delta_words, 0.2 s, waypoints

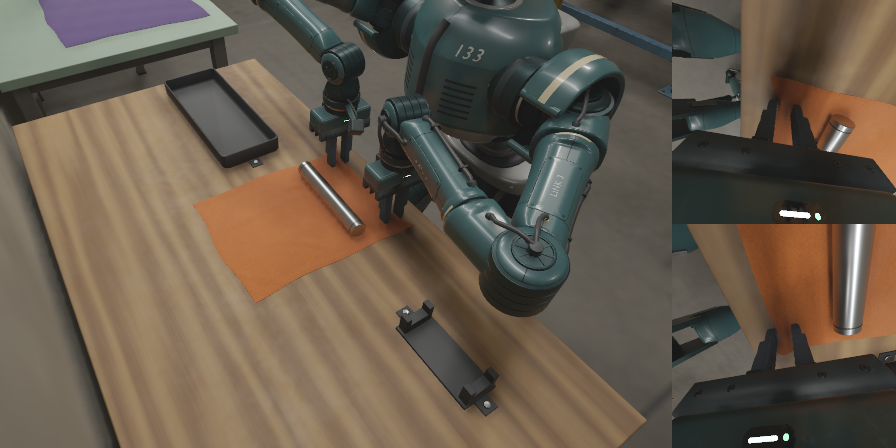R 18 627 782, -2 100 -1, -85 -2 -52, 21. L 117 627 625, 0 100 0, -85 0 -52, 21. Base. Camera 640, 2 73 69, 100 -2 0

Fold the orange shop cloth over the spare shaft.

R left 3 down 2 near 1 tipaway 0 close 5 L left 4 down 2 near 2 tipaway 0 close 5 B500500500
